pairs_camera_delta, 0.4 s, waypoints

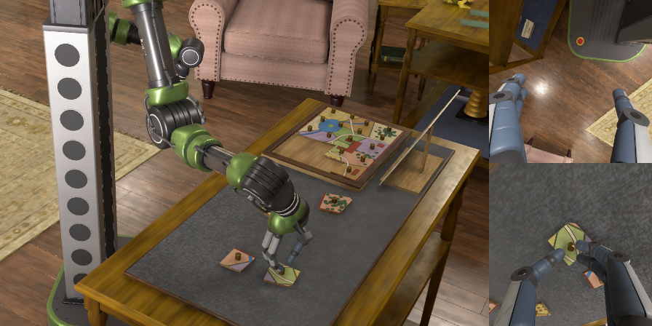R 84 209 1552, -6 85 52, -85 22 -47, 16, tips 0 -17 146, 12 16 147, -12 16 147. L -206 -136 2287, 10 85 51, -99 7 9, 126, tips 0 75 145, 12 -74 147, -12 -74 147. Base. Camera 1826, 6 -85 -52

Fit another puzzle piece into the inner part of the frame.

R: position x=+0 y=+15 z=+10 rotation rx=+0.4 ry=+0.1 rz=-0.2 grip=-16 thumb thumb_x=+0 thumb_y=+10 thumb_z=+0 index index_x=+0 index_y=-8 index_z=+0 middle middle_x=+0 middle_y=-10 middle_z=+0 | L: position x=+0 y=+0 z=+0 rotation rx=-0.1 ry=+0.0 rz=+0.0 | base forward=+0 left=+0 turn_left=+0.0
